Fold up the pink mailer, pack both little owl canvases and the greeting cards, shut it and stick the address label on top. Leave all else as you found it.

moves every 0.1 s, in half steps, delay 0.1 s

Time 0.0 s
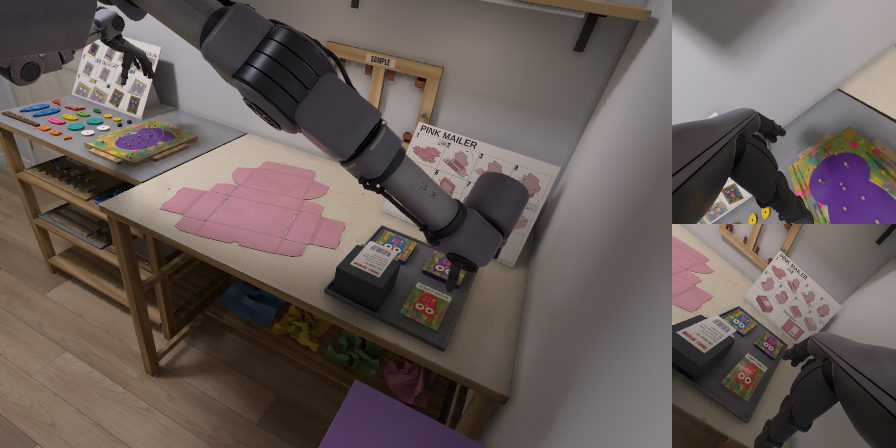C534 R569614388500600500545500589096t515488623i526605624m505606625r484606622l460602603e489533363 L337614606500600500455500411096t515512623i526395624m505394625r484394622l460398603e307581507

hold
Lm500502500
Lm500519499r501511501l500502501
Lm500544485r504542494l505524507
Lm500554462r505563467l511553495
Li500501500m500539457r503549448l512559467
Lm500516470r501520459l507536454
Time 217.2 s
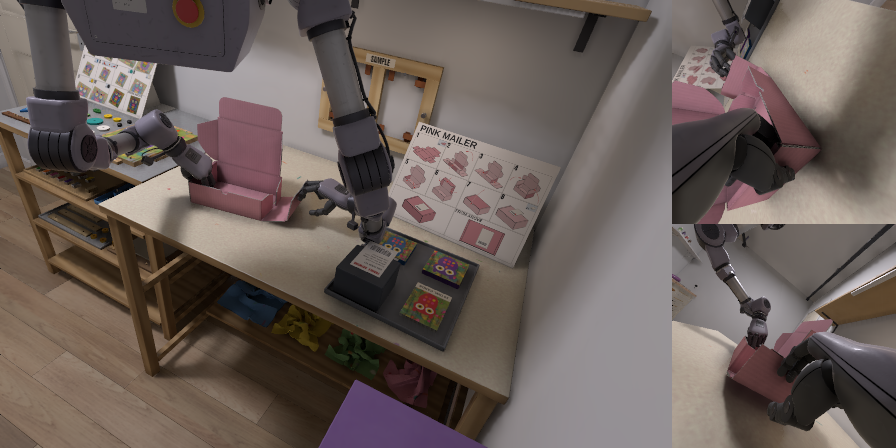C534 R496655493436570533438428532037t515521624i523573625m505573625r489540566l473538560e523585421 L413661512495591541403486521003t513464624i521446621m505446620r488457556l472460551e378594426

R494506497
hold
hold
hold
R488500500501492504500
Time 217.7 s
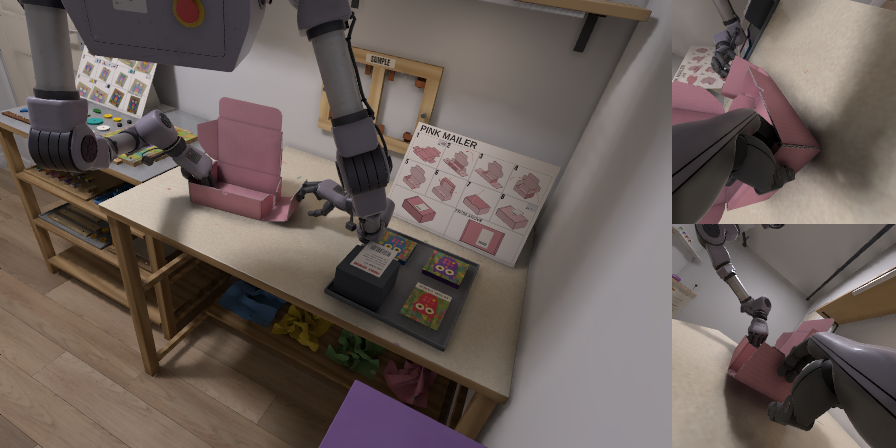C534 R495655494436569533438428532037t515521624i523573625m505573625r489540566l473538560e522585421 L413661512495591541403486521003t513464624i521446621m505446620r488457556l472460551e378594426

R475500507503484506500
R468500512503482508500
R470500512503482508500
R465498510
R463496509i500501501
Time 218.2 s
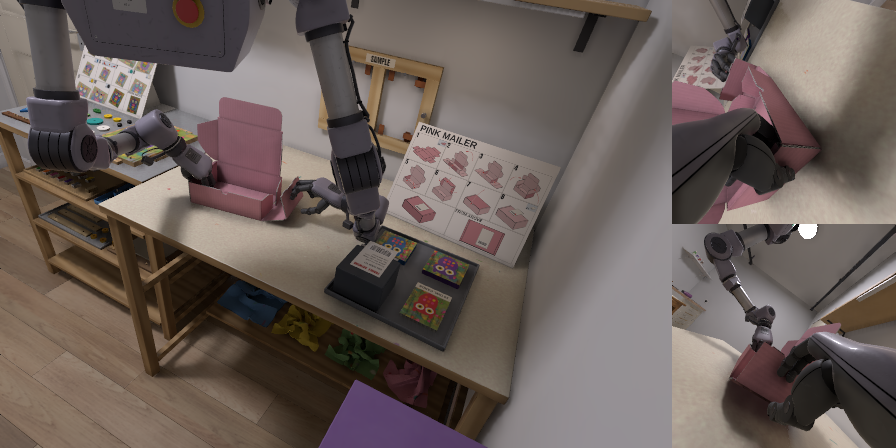C534 R487655496428564526440423522036t515521624i523572625m505573625r489540566l473538560e518589429 L413661512495591540403486521003t513464624i521446621m505446620r488457556l472460551e378594426

R465496508500498500500
R469496508
R473494507
R475492505t500501500
R473492507
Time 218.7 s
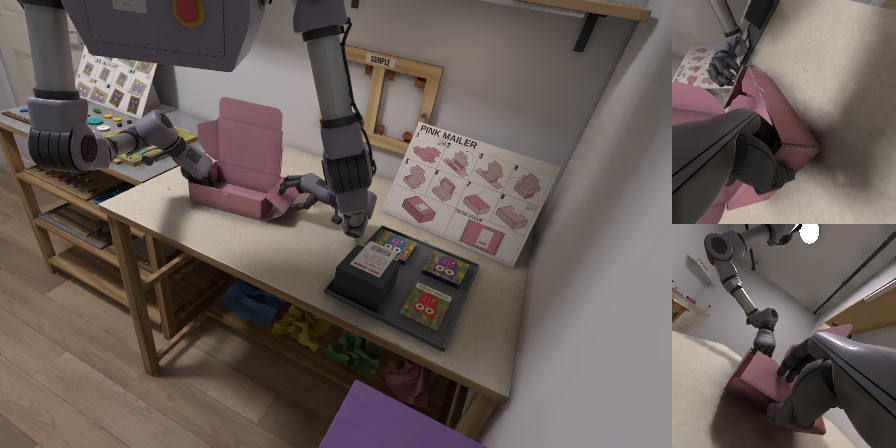C534 R480653498428564525439423521038t515520624i523573626m505573625r489540566l473538560e514590428 L413661512495591541403486521003t513464624i521446621m505446620r488457556l472460551e378594426

R473494507t501502500
R471492506498500498500t501504500
R467492508499500496500t501506500
R463494509497500492500t501506499i500497499
R460496511494500485500t501512498i500494499m500497499r500500499l500500499
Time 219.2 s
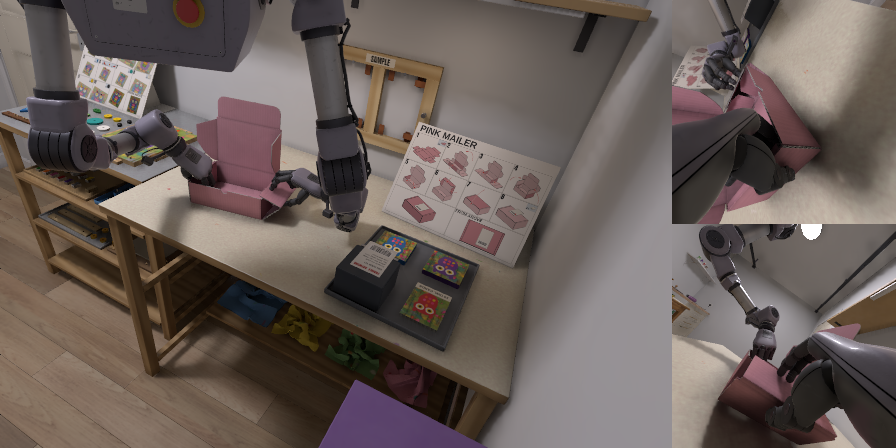C534 R473651500429566525438425522042t514516625i523573626m505573625r489540566l473538560e511591425 L413661512495591541403486521003t513464624i521446621m505446620r488457556l472460551e378594426

R467496508491500477500t501514497i499492498m500494498r500500497l500500497
R471498506490500470500t501511498i500495499
R481500504488500468500t501505500m500498500r500500497l500500497
R488502502488500466500i500498500r500500497l500500498
R490506503488500466500l500500498
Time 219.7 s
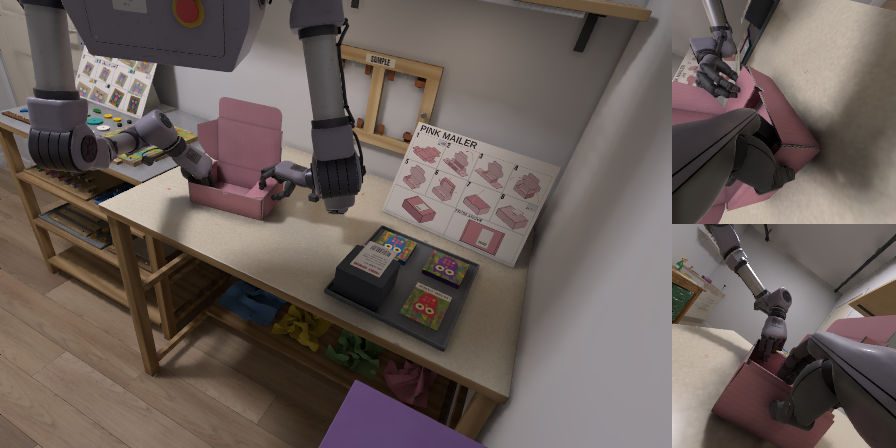C534 R466652502451585517420448528029t515524624i522567625m505569624r489540562l473537556e510589420 L413661512495591541403486521003t513464624i521446621m505446620r488457556l472460551e378594426

R490510503488500466500t501502500r500501497l500501498
R492514501488500466500t500501500r500501499l500501499
R492516501490500470500t500499500m500500501l500501501
R496512501492500481500i500500501r500500502l500500502
Rr500499502
